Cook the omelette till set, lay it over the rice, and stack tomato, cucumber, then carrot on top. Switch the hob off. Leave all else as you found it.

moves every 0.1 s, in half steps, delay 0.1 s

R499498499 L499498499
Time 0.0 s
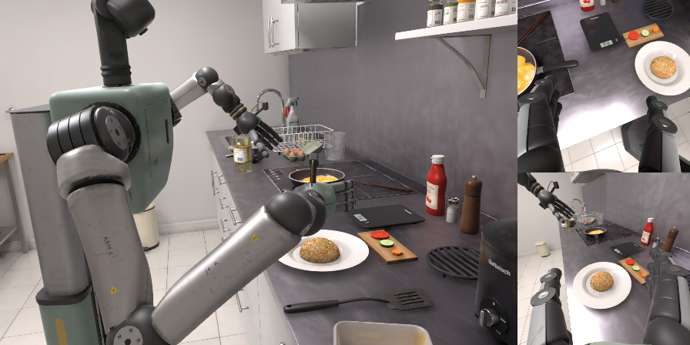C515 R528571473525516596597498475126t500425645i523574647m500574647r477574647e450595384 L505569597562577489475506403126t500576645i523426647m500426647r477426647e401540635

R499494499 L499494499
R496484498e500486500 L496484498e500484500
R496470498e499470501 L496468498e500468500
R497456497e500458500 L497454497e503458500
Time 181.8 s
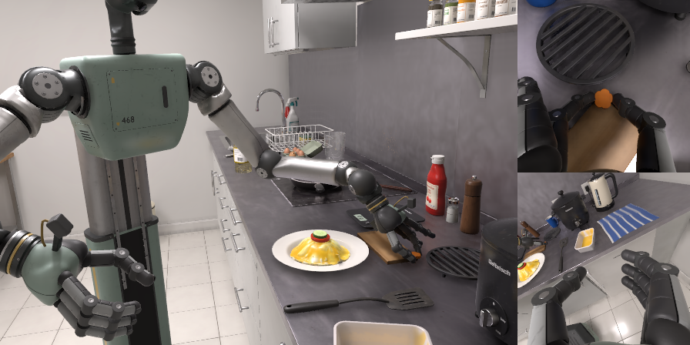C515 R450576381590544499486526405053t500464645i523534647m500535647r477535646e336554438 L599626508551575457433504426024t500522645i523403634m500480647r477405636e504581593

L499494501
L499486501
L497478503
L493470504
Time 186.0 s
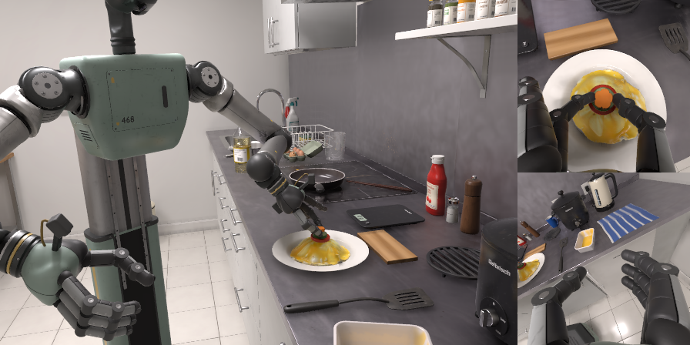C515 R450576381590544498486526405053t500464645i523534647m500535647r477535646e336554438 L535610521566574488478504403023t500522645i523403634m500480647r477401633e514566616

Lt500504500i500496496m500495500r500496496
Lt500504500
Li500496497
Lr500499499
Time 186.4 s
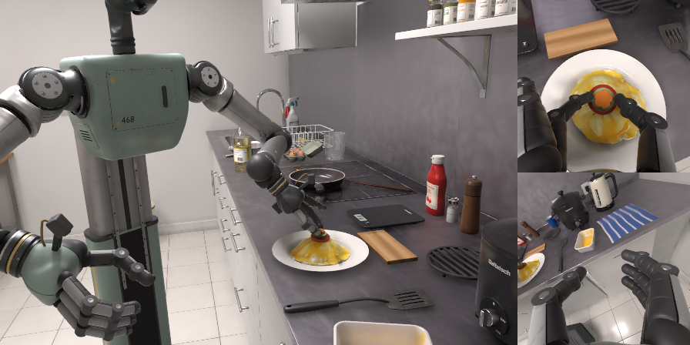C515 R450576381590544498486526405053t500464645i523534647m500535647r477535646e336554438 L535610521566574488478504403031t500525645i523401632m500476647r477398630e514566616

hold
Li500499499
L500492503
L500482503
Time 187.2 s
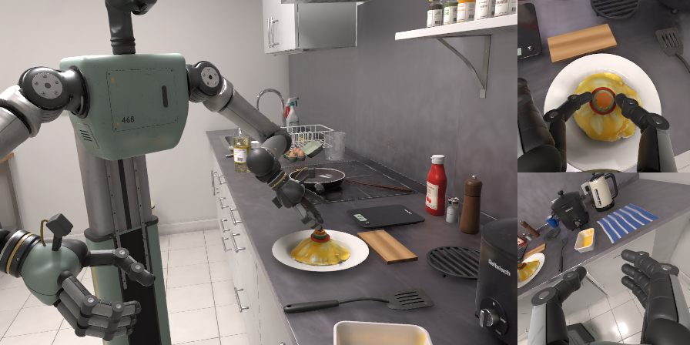C515 R450576381590544499486526405053t500464645i523534647m500535647r477535646e336554438 L535604521566574488477504403033t500526645i523397629m500475647r477398629e513567616

L557454499495506491500
L584466495493510487500
L595474495492512486500
L598474496492512486500
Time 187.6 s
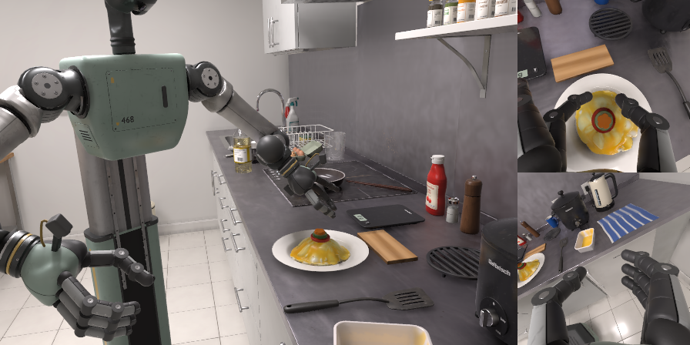C515 R450576381590544499486526405053t500464645i523534647m500535647r477535646e336554438 L546596520569570483473503404033t500526645i523397629m500475647r477398629e511568618

L596474494492512483500
L596474494492512483500
L598474496492512483500e429564451
L592478495492510486500e448546445
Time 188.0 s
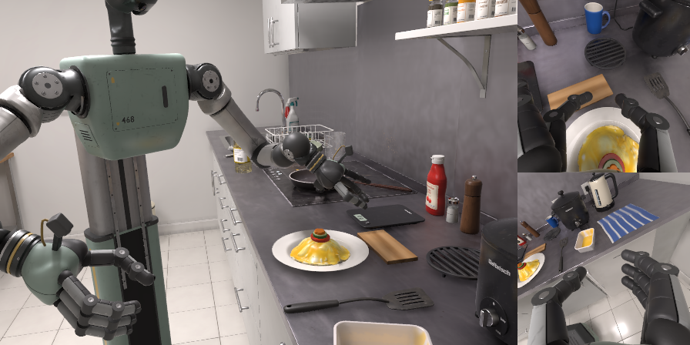C515 R450576381590544498486526405053t500464645i523534647m500535647r477535646e336554438 L568589517574561472465501406033t500526645i523397629m500475647r477398629e497581615

L579480496493510487500e474526450
L567482498493508490500e490514460
L550486497495506491500
L531490498496504493500
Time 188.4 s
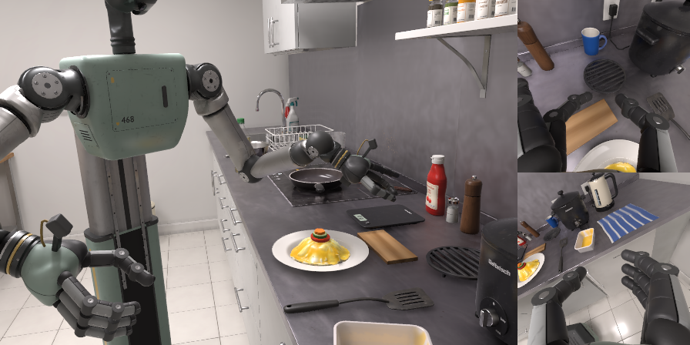C515 R450576381590544498485526405053t500464645i523534647m500535647r477535646e336554438 L586585516577553465458500409033t500526645i523397629m500475647r477398629e490588604

L514494500
L501496501499502499500
L499498501
hold
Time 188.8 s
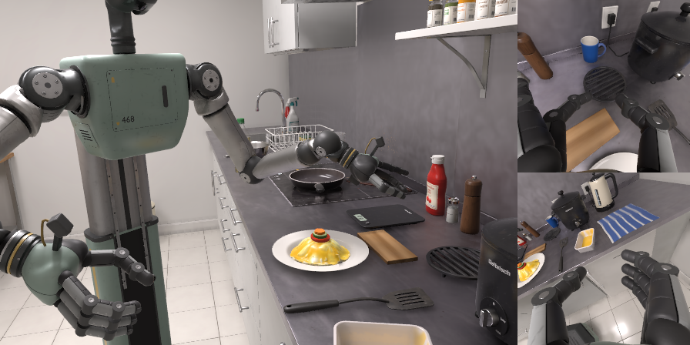C515 R450576381590544499486526405053t500464645i523534647m500535647r477535646e336554438 L590583516578550462456500410033t500526645i523397629m500475647r477398629e490588602

hold
hold
B498501505
B491505518
B482511535
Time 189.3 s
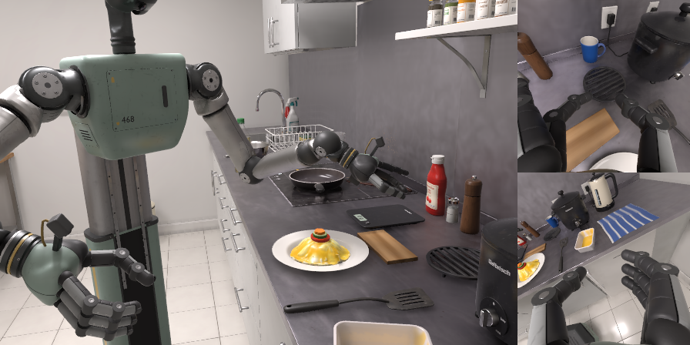C515 R451576382590544499486526404053t500464645i523534647m500535647r477535646e337554438 L590584516578550462457500410033t500526645i523397629m500475647r477398629e490588603

B474515550
B470518560
B469518562
B471517558
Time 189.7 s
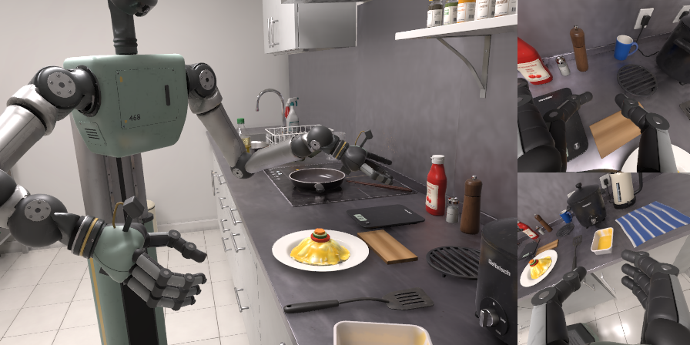C515 R475575406589544513502526403053t500464645i523534647m500535647r477535646e356554443 L591583562583550476472500404033t500526645i523397629m500475647r477398629e476588634

B477513546
B485509531
B494503513
hold
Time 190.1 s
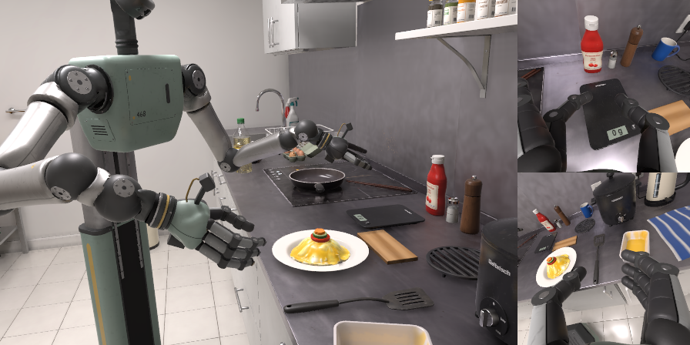C515 R491575427586545524513526404053t500464645i523534647m500535647r477535646e366554448 L587584595585550485483500401033t500526645i523397629m500475647r477398629e466588649

hold
hold
hold
hold
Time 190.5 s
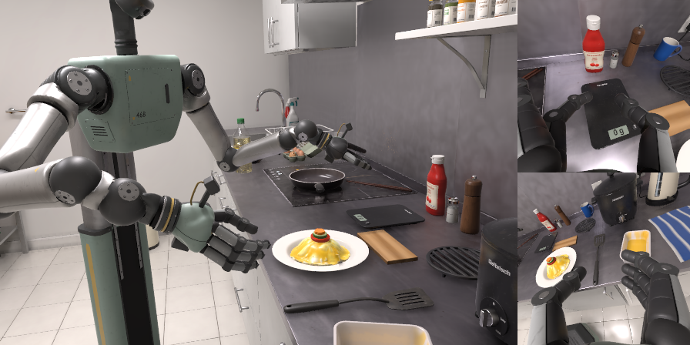C515 R491577425586544524513526404053t500464645i523534647m500535647r477535646e366554447 L587584593585550486483500401033t500526645i523397629m500475647r477398629e467588649

hold
hold
hold
hold
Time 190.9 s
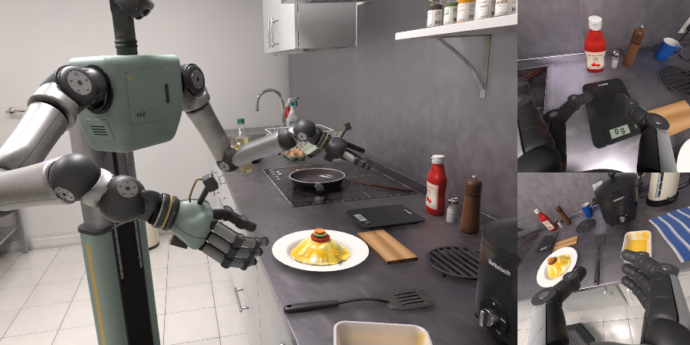C515 R491576426586544524513526404053t500464645i523534647m500535647r477535646e366554447 L587584594585550486483500401033t500526645i523397629m500475647r477398629e466588649

Lt500499500i500501501r500501501
Lt500485500i500509508m500503502r500510508
Lt500468501i500545525m500507506r500543524
Lt500450493i500573527m500512507r500574526
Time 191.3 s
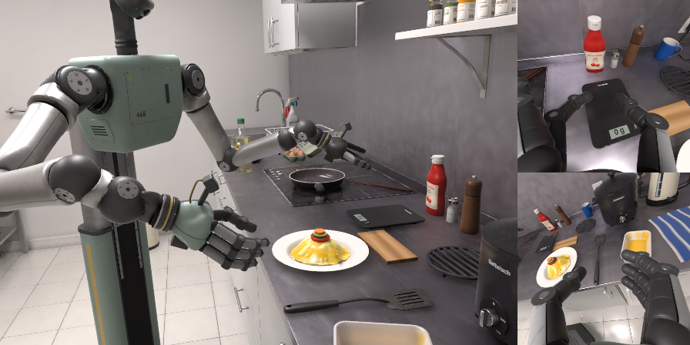C515 R491576426586544524513526404053t500464645i523534647m500535647r477535646e366554447 L587584594585550486483500401026t500520645i523402634m500476648r477403634e466588649

Lt500448485i500575517m500510506r500579516
Li500552504m500511502
Lm500513500
Lt500484490i500509498m500521497r500511499
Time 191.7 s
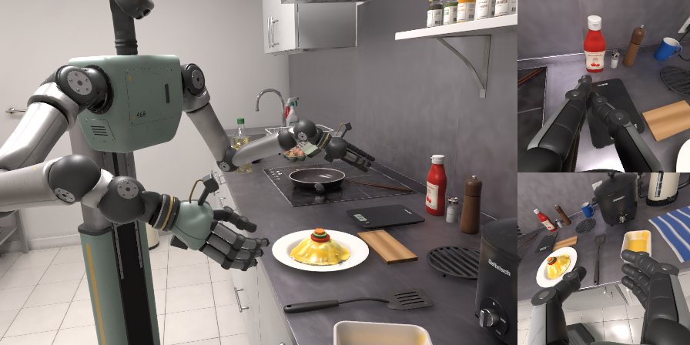C515 R491576426586544524513526404053t500464645i523534647m500535647r477535646e366554447 L587584594585550486483500401000t500482644i523480657m500472657r477479657e466588649

Lt500494495i500506496m500523494r500507496
Lt500503498i500505483m500526481r500507484
Lt500512499i500500465m500523463r500503465
Lt500520502i500493458m500513456r500497459
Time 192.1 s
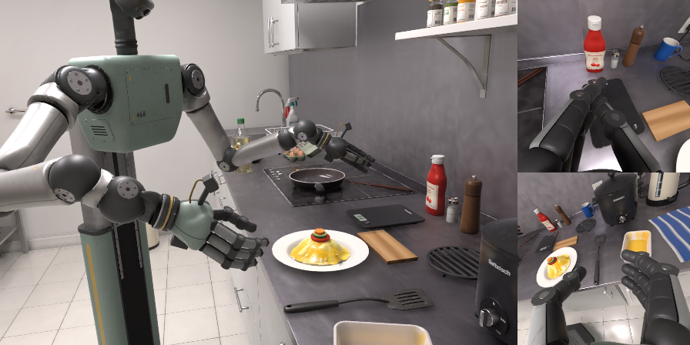C515 R491576426586544524513526404053t500464645i523534647m500535647r477535646e366554447 L587584594585550486483500401000t500483643i523500645m500475652r477498645e466588649

Lt500519503i500491473m500512462r500491474
Lt500513502i500492490m500509477
Lt500506499i500495497r500495497
Lt500503500i500497497m500500497r500497497
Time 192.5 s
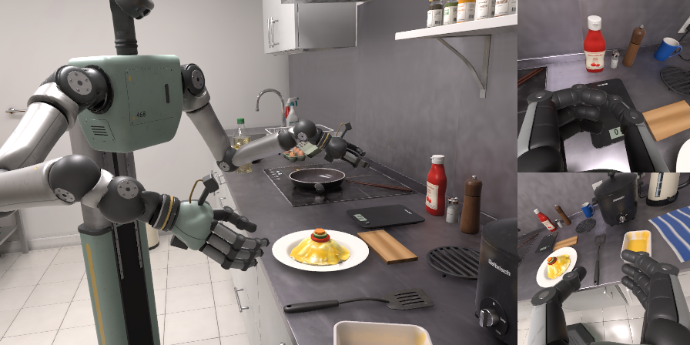C515 R491576426586544524513526404053t500464645i523534647m500535647r477535646e366554447 L587584594585550486483500401000t500500644i523492612m500487613r477492612e466588649

L497500506t500501501m500501496r500498497
L490502521500496500500
L479504539499490501500t500499500
L467506561499484501500t500499500m500501499
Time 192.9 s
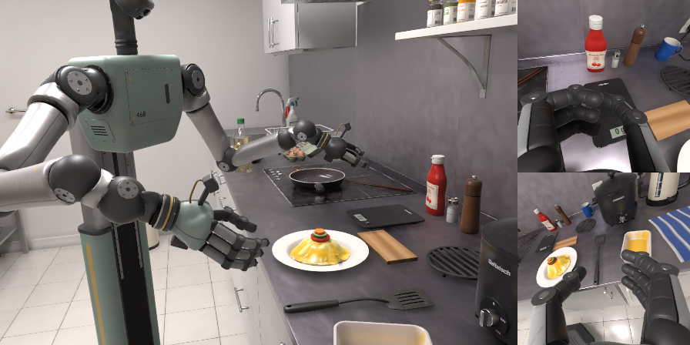C515 R491576426586544524513526404053t500464645i523534647m500535647r477535646e366554447 L586584595585550487484500401000t500502644i523489609m500487609r477489609e465588650

L457508577498478504500t500499500e467490553
L452510589498476504500e466484563
L451510596498474504500t500499501m500501500
L449512598498472504500
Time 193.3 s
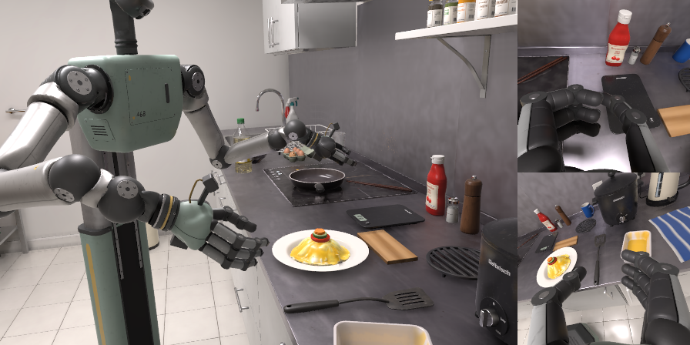C515 R491576426586544524513526404053t500464645i523534647m500535647r477535646e366554447 L576586613585552500501498400000t500501644i523489609m500488608r477489608e455586663

L451512596500474503500
L448512599500474503500t500499500e466464568
L449512598497472503500e469460566
L448512599497472503500
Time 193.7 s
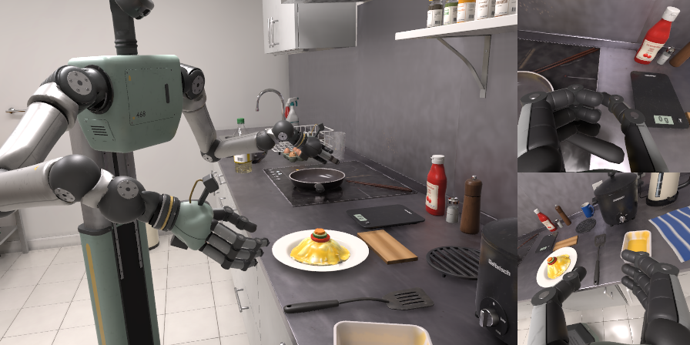C515 R491576426586544524513526404053t500464645i523534647m500535647r477535646e366554447 L565589634582554515520497402000t500500645i523489609m500489608r477489608e445580677

L448512599498472504500
L449512598498472504500
L452512598498472504500e462470536
L449512598498474504500e457474527
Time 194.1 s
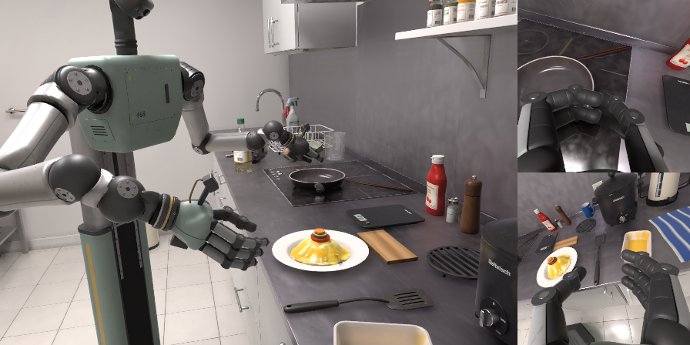C515 R491576426586544524513526404053t500464645i523534647m500535647r477535646e366554447 L554592654576557530539496408000t500500645i523489609m500489608r477489608e435575684

L448512599501474504500e449486513
L448512599498474504500e446498496
L448512599498472504500e447504484
L448512599498472504500e450510476
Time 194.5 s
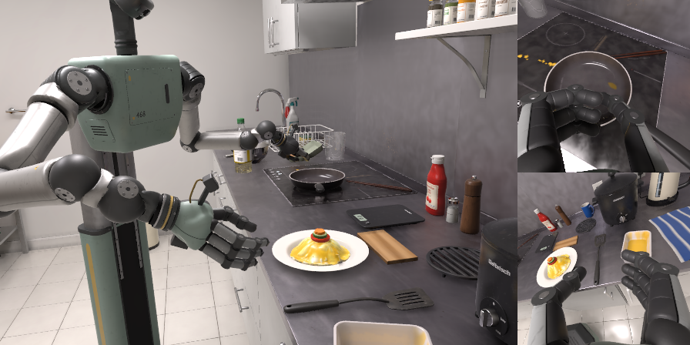C515 R491576426586544524513526404053t500464645i523534647m500535647r477535646e366554447 L543595675568560543556496417000t500500645i523489609m500489608r477489608e421575682

L449514598498474504500
L448514596498474504500
L448514596498474504500
L448514596500474503500e480514470
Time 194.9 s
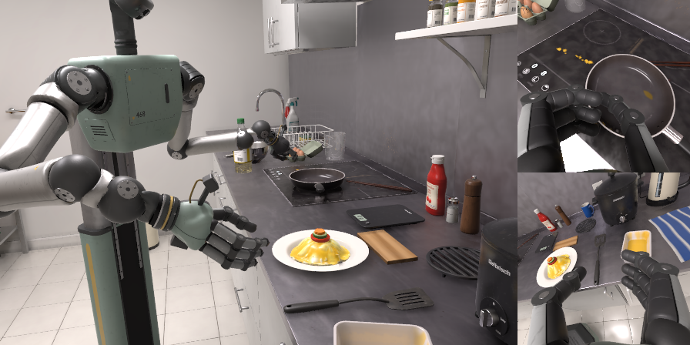C515 R491576426586544524513526404053t500464645i523534647m500535647r477535646e366554447 L532598696556563554571497430000t500500645i523489609m500489608r477489608e412581670

L448514596500472503500e486510477
L449512598498474504500e496510479
L449512598497474503500e501512480
L449512595497474503500e506508489
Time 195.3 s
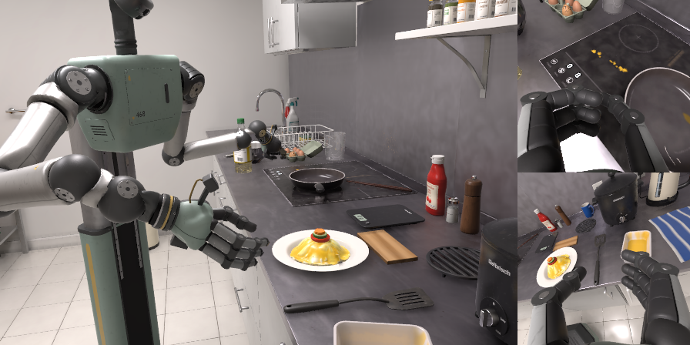C515 R491576426586544524513526404053t500464645i523534647m500535647r477535646e366554447 L521601717543565563584498445000t500500645i523489609m500489608r477489608e411585663

L451512591498474504500e511504497
L455512584498478504500e515502505
L463510568500482503500e511500509
L473506550500486503500e508496512
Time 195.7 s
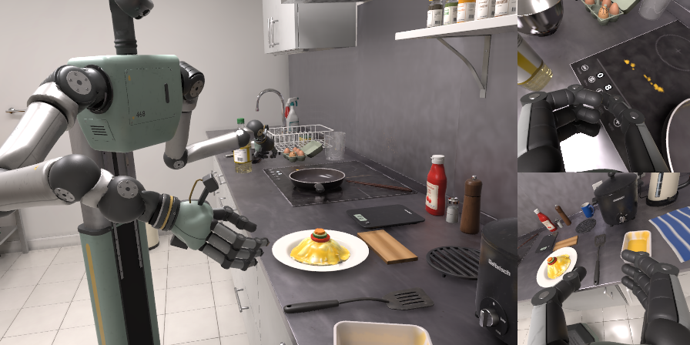C515 R491576426586544524513526404053t500464645i523534647m500535647r477535646e366554447 L512603734531566568591499459000t500500645i523489609m500489608r477489608e413586662

L482502533500490500500
L491500517500494500500
L496500504
hold
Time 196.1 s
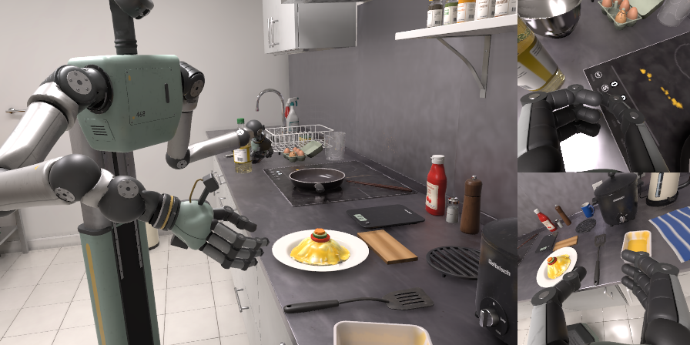C515 R491576426586544524513526404053t500464645i523534647m500535647r477535646e366554447 L509604742525567570594500467000t500500645i523489609m500489608r477489608e415586663

hold
L501508513
L504518527
L506528541500502500500
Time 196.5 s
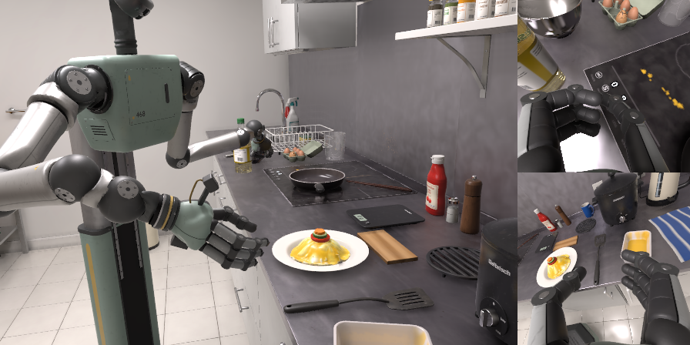C515 R491576426586544524513526404053t500464645i523534647m500535647r477535646e366554447 L509605743525567570594500467000t500500645i523489609m500489608r477489608e416587662

L509534553
L511542561
L512544565e541502511
L510542560e535498516
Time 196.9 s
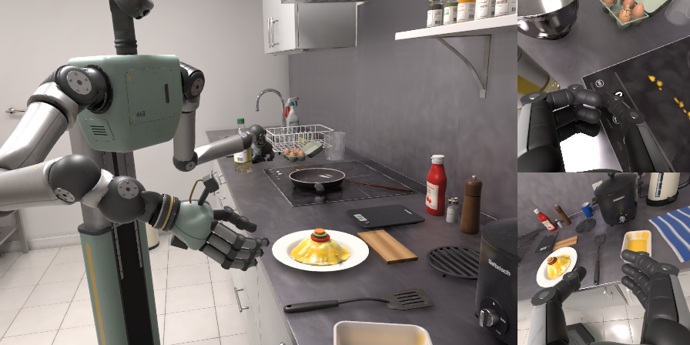C515 R491576426586544524513526404053t500464645i523534647m500535647r477535646e366554447 L511612753525567570594500466000t500500645i523489609m500489608r477489608e423589661

L506536547e527496513
L505528528e518496510
L502520514
L500510506
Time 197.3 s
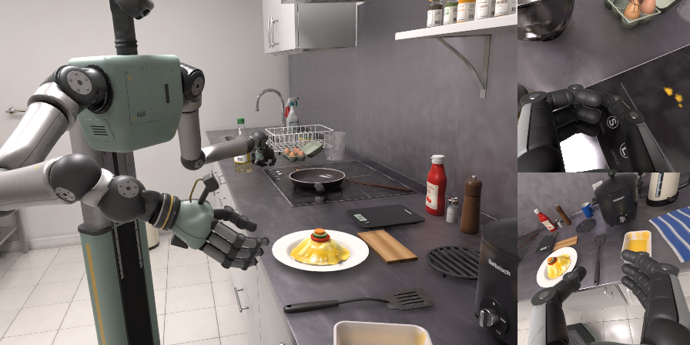C515 R491576426586544524513526404053t500464645i523534647m500535647r477535646e366554447 L513620764525567570594500466000t500500645i523489609m500489608r477489608e429588664

L499502501
hold
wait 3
L499504501
L499508501
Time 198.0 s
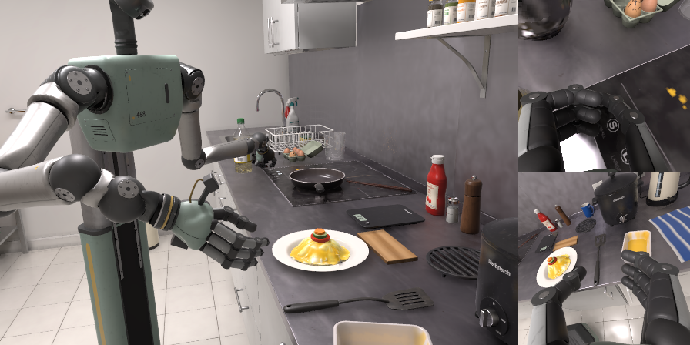C515 R491576426586544524513526404053t500464645i523534647m500535647r477535646e366554447 L513621764525567570594500466000t500500645i523489609m500489608r477489608e430588664

L499508501
L497508500
L497508500
L499508501
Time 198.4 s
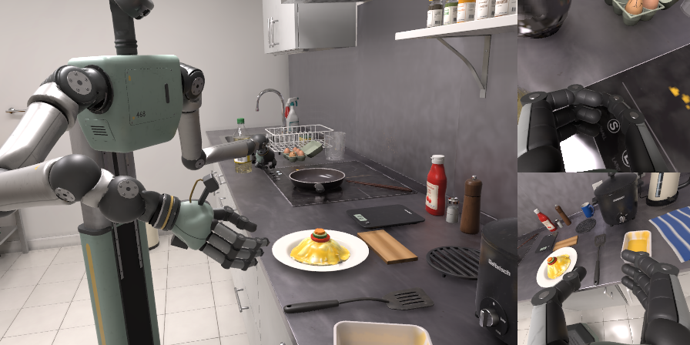C515 R491576426586544524513526404053t500464645i523534647m500535647r477535646e366554447 L513624764525567570594500466000t500500645i523489609m500489608r477489608e430588664

L499508501
L499508501
L497510500
L497512500
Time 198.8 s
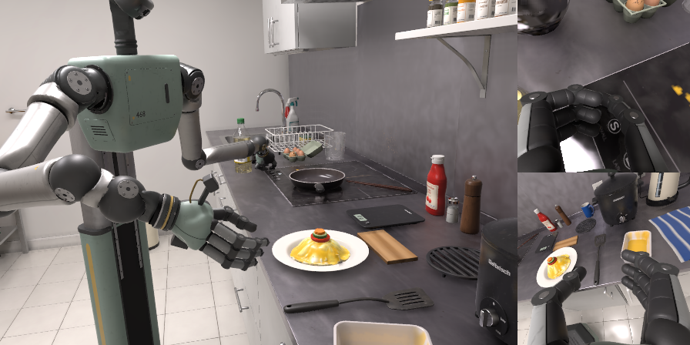C515 R491576426586544524513526404053t500464645i523534647m500535647r477535646e366554447 L513625764525566570594500466000t500500645i523489609m500489608r477489608e430588664

L497500500
hold
hold
Lt500501500
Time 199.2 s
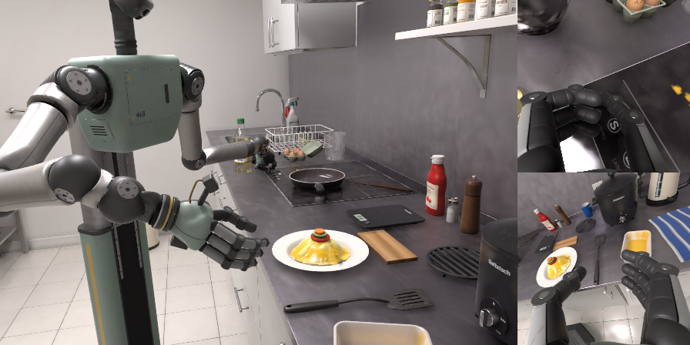C515 R491576426586544524513526404053t500464645i523534647m500535647r477535646e366554447 L513625764525566570594500466000t500499645i523489609m500489608r477489608e430589663

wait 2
L497488503t500501501
L497478500
L497474494
L498472486
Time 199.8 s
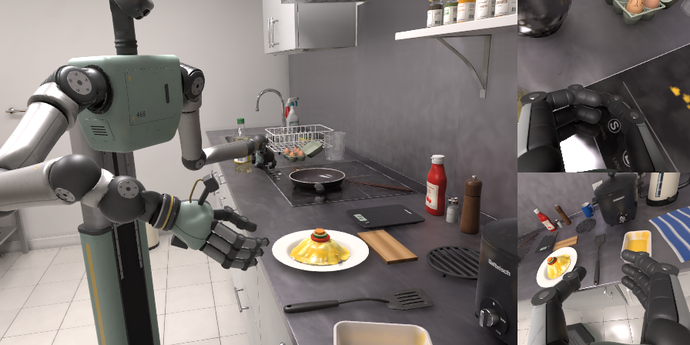C515 R491576426586544524513526404053t500464645i523534647m500535647r477535646e366554447 L513622764525567570594500466000t500501645i523489609m500489608r477489608e430589663

L496464476
L494454467t500499499
L492446463e476498498
L491442459e473496504
